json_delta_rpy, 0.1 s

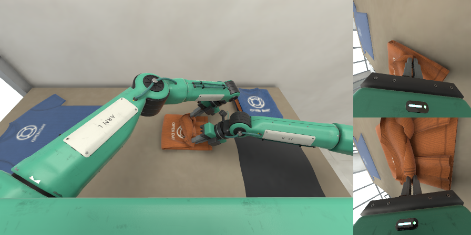R 437 -86 843, 9 67 -74, 0 -74 -67, 6. L 587 -88 840, -4 68 -74, 0 -74 -68, 4. Base. Head 0 52. Camera 131 -3 1408, 61 0 -79, 0 -100 0

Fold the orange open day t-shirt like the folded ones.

{"right": {"position": {"x": 0.2, "y": 0.3, "z": 1.4}, "rotation": {"roll": -0.4, "pitch": 0.0, "yaw": 0.0}, "grip": 0.08}, "left": {"position": {"x": 0.1, "y": -0.2, "z": 1.0}, "rotation": {"roll": -0.4, "pitch": 0.1, "yaw": 0.0}, "grip": 0.08}}
